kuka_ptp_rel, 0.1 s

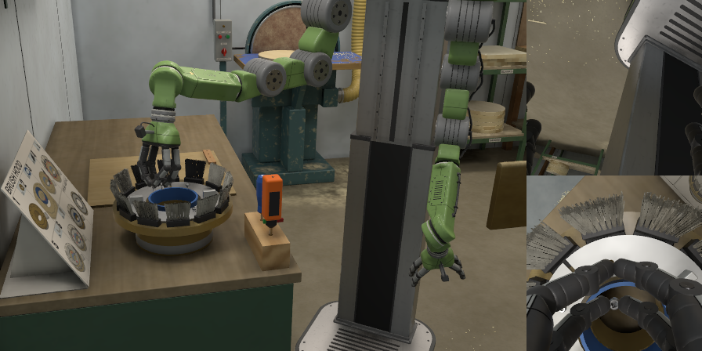R joints 26 19 56 27 155 107 -145, 632 -426 1034, 29 3 -96, -6 -100 -5, 0, tips 18 -6 146, 18 7 146, -18 11 147, -18 -11 147. L joints 7 -25 16 57 147 95 -98, 88 215 643, -53 0 -85, 36 -90 -23, 126, tips 18 74 147, 18 -74 147, -18 -74 147, -18 74 147. Torso joints 826. Base. Camera 1703 363 1577, -84 -39 -37, -43 90 2

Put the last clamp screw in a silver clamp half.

R: PTP_REL {A1 -0.28, A2 1.27, A3 -2.27, A4 -0.35, A5 1.71, A6 -2.64, A7 -1.14}
R: GRIP(0.3)
